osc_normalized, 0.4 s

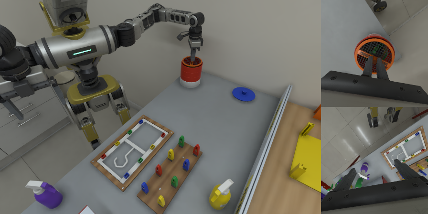R 356 -188 314, 0 0 -100, 0 100 0, 110. L 179 557 171, 0 0 -100, -87 50 0, 13. Base. Camera 874 -64 675, -62 35 -70, 52 86 -3

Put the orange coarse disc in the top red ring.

[0.000, 0.000, 0.000, 0.000, 0.000, 0.000, -1.00, -0.002, -0.003, -0.138, 0.000, 0.000, 0.000, 1.00, 0.000, 0.000, 0.000]
